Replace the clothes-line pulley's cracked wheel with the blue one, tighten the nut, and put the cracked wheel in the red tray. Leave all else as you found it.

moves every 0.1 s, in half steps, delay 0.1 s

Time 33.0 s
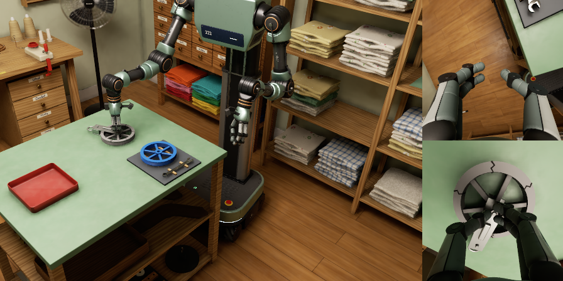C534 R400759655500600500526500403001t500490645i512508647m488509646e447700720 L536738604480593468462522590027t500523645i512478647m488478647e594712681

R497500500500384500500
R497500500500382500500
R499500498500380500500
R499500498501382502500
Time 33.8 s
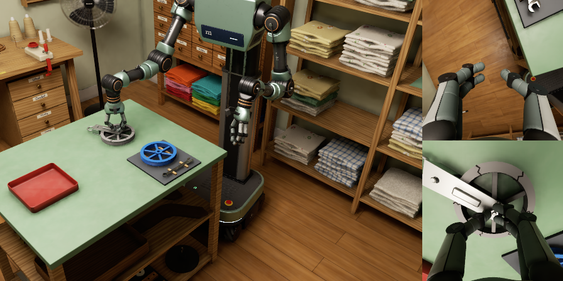C534 R400759654500600500593500538001t500490645i512508647m488509646e447699719 L536738604480593468462522590027t500523645i512478647m488478647e594712681

R500500500500460500500
hold
hold
R501498502500504500500
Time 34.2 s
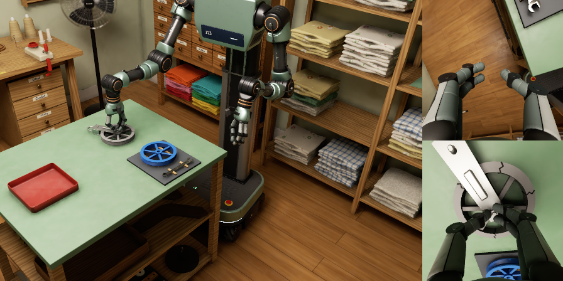C534 R400759654500600500572500569001t500490645i512508647m488509646e447699718 L536738604480593468462522590027t500523645i512478647m488478647e594712681

R501498502500508500500t500501500i500498500m500499500
R502498503500514500500t500499500i500501500m500501500
R502496503500526500500t500498500i500502500m500502500
R502496503498562501500t500497500i500503500m500503500
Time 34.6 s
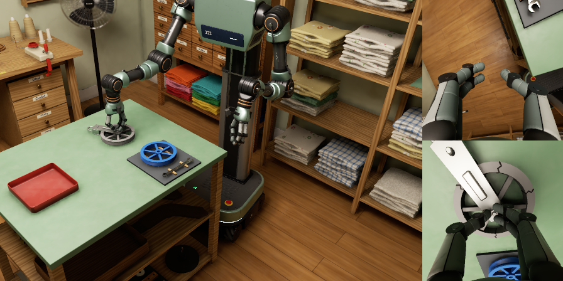C534 R400759654500600500575500566002t500489645i512508647m488509646e447700719 L536738604480593468462522590027t500523645i512478647m488478647e594712681

R500496503498596501500t500497500i500504500m500503500
R501496504500616500500
R500496503500620500500t500499500i500503500
R501498502500618500500t500501500i500501500m500501500
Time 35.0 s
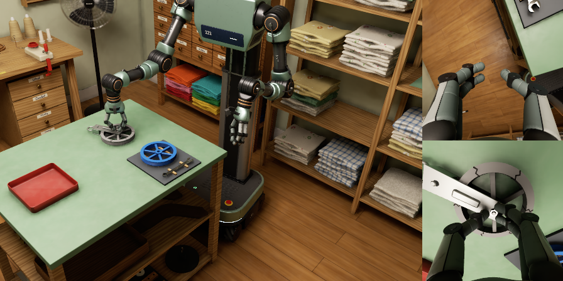C534 R400758655500600500599500512009t500485645i512511647m488512646e447700719 L536738604480593468462523590027t500523645i512478647m488478647e594712681

R501498502498620501500t500501500i500502500m500502500
R502498503498620501500t500499500i500502500
R502498503500618500500
R502498503500618500500
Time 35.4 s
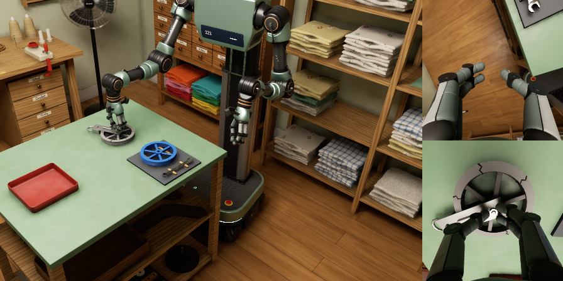C534 R400758655499600500574501433011t500486645i512513647m488514646e447700720 L536738604480593468462522590027t500523645i512478647m488478647e594712681

R502498503498618501500
R504498502498618501500
R504498502500618500500
R503498500500620500500
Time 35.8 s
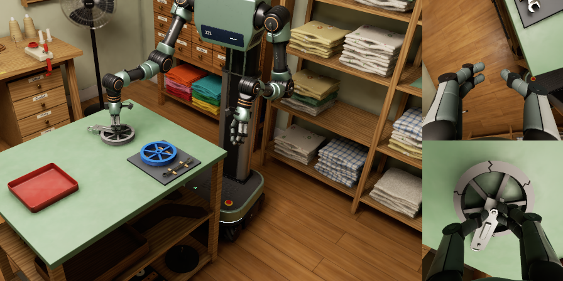C534 R400758655499600500500500400013t500484645i512514647m488514646e447700720 L536738604480593468462523590027t500523645i512478647m488478647e594712681

R503498500498622501500
R503498500498620501500
R503498500498618501500
R502498499499620498500
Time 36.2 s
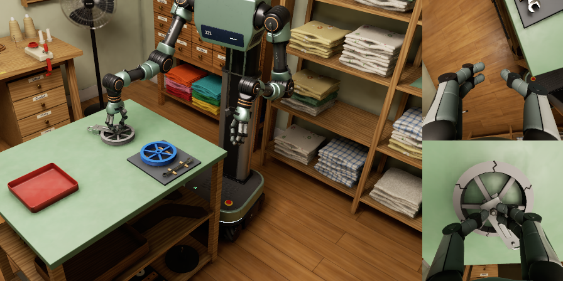C534 R401758655499600500425500434013t500484645i512514647m488514646e447700720 L536738604480593468462523590027t500523645i512478647m488478647e594712681

R502498499499618498500
R500498500500620500500
R501500502500618503500
R500500500498618501500
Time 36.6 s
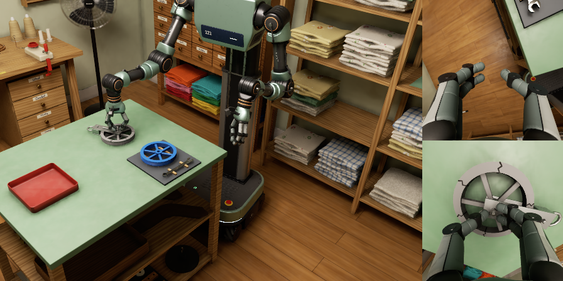C534 R401758654500600500401500513013t500484645i512514647m488514646e447700719 L536738604480593468462523590027t500523645i512478647m488478647e594712681

R500500500498620501500
R498498501500618500500
R500500500500620500500
R498498501500618500500
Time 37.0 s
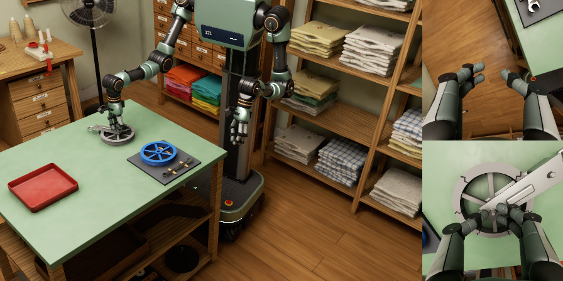C534 R401759654500600500444499583013t500484645i512514647m488514646e447700719 L536738604480593468462523590027t500523645i512478647m488478647e594712681

R500498500500580500500
R501498502498534501500
R501498502498508501500
hold
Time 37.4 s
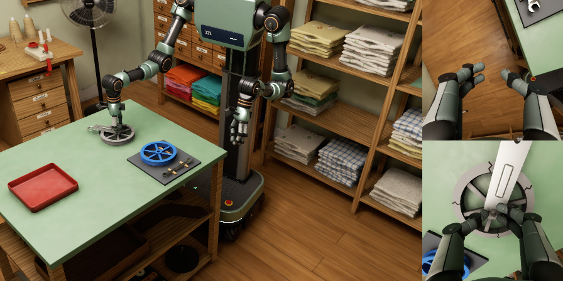C534 R400759654500600500498500600013t500484645i512514647m488514646e447700719 L536738604480593468462522590027t500523645i512478647m488478647e594712681

hold
R501498502500498500500t500502500i500497500m500498500
R501500502500496500500t500504500i500495500m500495500
R502500499500496500500i500495500
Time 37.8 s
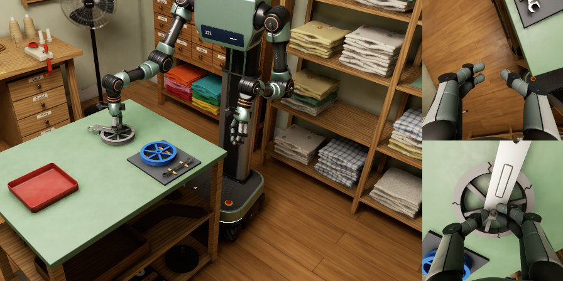C534 R400759654499600500498500600011t500485645i512513647m488513646e447700719 L536738604480593468462523590027t500523645i512478647m488478647e594712681

R502498499500494500500t500504500i500495500m500495500
R503498500500488500500t500499500i500495500m500498500
R503498500500476500500i500494500m500500499
R504498502500440500500t500502499i500498499m500497499
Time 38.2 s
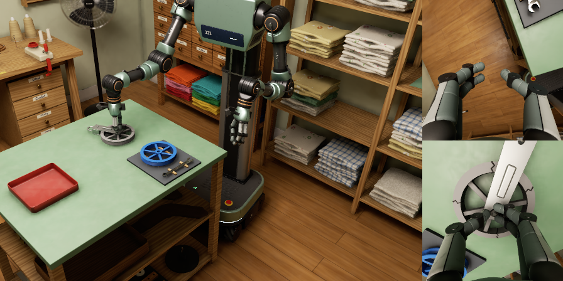C534 R401759654499600500491500600005t500487645i512509647m488510647e447700719 L536738604480593468462523590027t500523645i512478647m488478647e594712681

R504498502500404500500t500506498i500496497m500495498
R504500502500384500500m500496499
R504500502500380500500t500503499i500497498m500498499
R504498505502380499500t500503499i500496499
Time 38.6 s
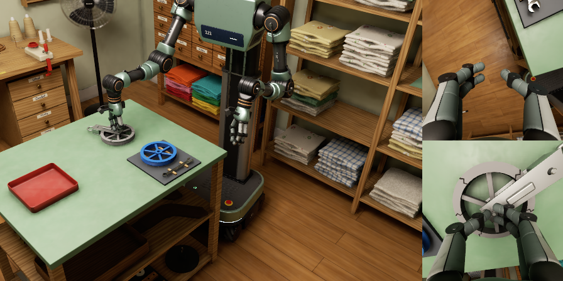C534 R401759654499600500431500573002t500489645i512509646m488509646e448700719 L536738604480593468462523590027t500523645i512478647m488478647e594712681

R504498505502380499500t500504499m500497499
R502498506500380500500i500495498m500496499
R502498506500382500500
R501498504500380500500
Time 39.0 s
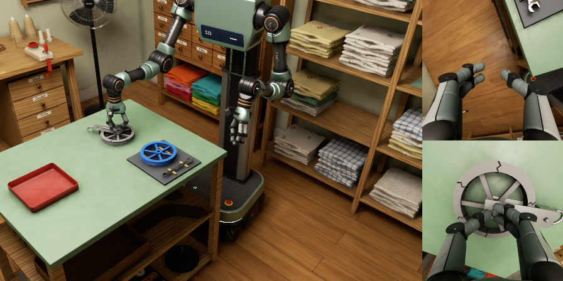C534 R401759655500600500400500497002t500489645i512509647m488509646e448700719 L536738604480593468462522590027t500523645i512478647m488478647e594712681

R499498506500380500500
R499498506500382500500
R498500504500380500500
R498500504502378499500
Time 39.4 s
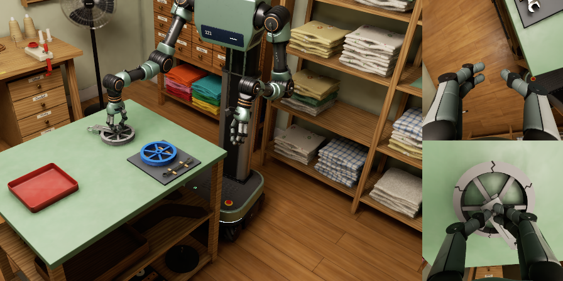C534 R401759655500600500437500423002t500489645i512509647m488508646e448701720 L536738604480593468462522590027t500523645i512478647m488478647e594712681

R498498504500382500500
R497498502500380500500
R497500502500380500500
R498498501501382502500
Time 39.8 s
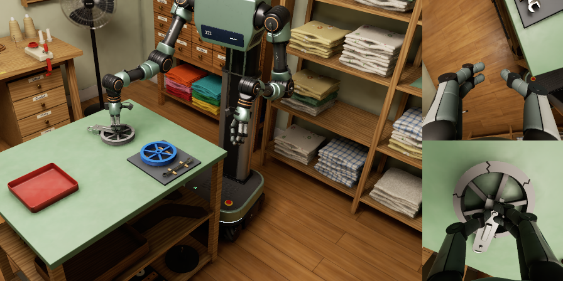C534 R400759655500600500516500401002t500489645i512509646m488508646e447700720 L536738604480593468462522590027t500523645i512478647m488478647e594712681

R497498500501380502500
R497500500500380500500
R497498500502380499500
R499498498500382500500
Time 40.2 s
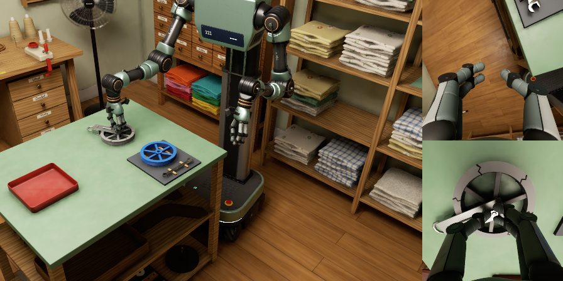C534 R400759655500600500585500447002t500489645i512509646m488508646e447700720 L536738604480593468462522590027t500523645i512478647m488478647e594712681

R499500498500382500500
R499500498500380500500
R502498499500380500500
R502498499500384500500
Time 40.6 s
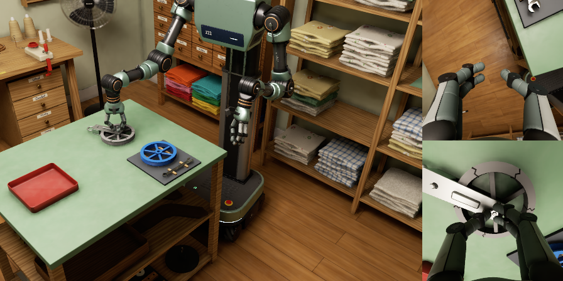C534 R400759654500600500596500529002t500489645i512509646m488508646e446700719 L536738604480593468462523590027t500523645i512478647m488478647e594712681

R502500499500420500500t500505498i500496499m500496498
R502498499500462500500
R501498502
hold
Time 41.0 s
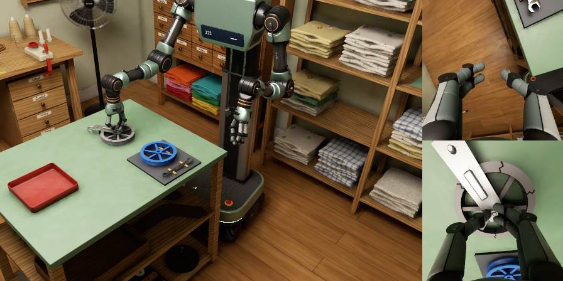C534 R400759654500600500572500569002t500490645i512509647m488508646e447699718 L536738604480593468462523590027t500523645i512478647m488478647e594712681

hold
R501496502
R501494502
R501490502
